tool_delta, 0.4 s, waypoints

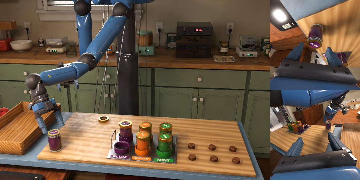R -378 547 1495, 36 17 -92, -93 0 -36, 86. L -376 608 1143, 38 86 -34, 64 2 77, 78. Base. Camera 731, -1 36 93, 100 2 0

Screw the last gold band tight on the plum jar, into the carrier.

R500500500 L500580489497515473500 B500500500
